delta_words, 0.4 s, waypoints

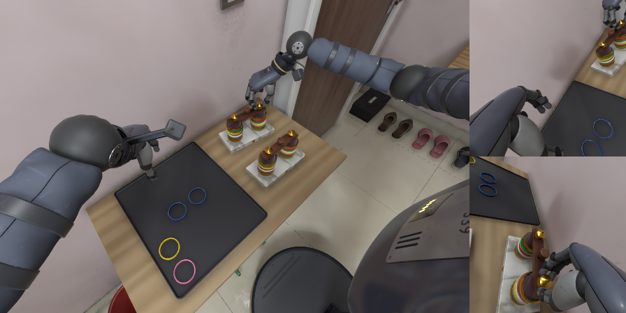R 72 513 585, 1 100 0, -100 1 -5, 15, tips 15 31 124, 25 61 125, 5 61 125, -10 41 58, -22 41 53. L -198 393 265, 0 100 0, 27 0 -96, 64, tips 15 -7 124, 24 -86 126, 6 -86 126, -10 -40 66, -21 -38 59. Base. Camera 645, -3 82 57, 100 3 0

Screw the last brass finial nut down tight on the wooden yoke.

R up 1 cw 45 close 14t502514496i498492498m500494497r500501499l500500499 L right 0 close 1t500500500i500500500m500501500r500500500l501500499
